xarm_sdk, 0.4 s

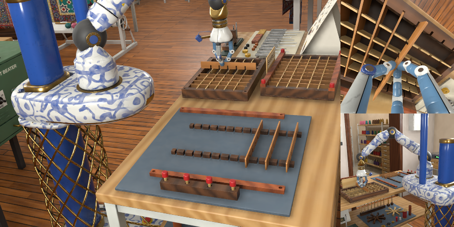R 369 438 76, 1 1 -100, 0 100 1, 0, tips 0 -11 146, 6 3 145, -5 3 146. Base. Camera 871 -1140 671, -39 81 -44, 92 38 -12
arm.set_servo_cartesian([368.7, 437.7, 76.3, 179.4, 0.7, 179.8])
arm.set_gripper_position(0)
arm.move_thumb(0.0, -11.3, 145.6)
arm.move_index(5.8, 3.3, 145.2)
arm.move_middle(-4.9, 3.4, 145.7)
base.move(0.0, 0.0, 0.0)

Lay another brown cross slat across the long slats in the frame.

arm.set_servo_cartesian([367.3, 436.4, 72.6, 180.4, -0.2, 180.3])
arm.set_gripper_position(34)
arm.move_thumb(0.0, 3.7, 137.3)
arm.move_index(-12.4, -7.5, 132.1)
arm.move_middle(12.8, -7.1, 132.1)
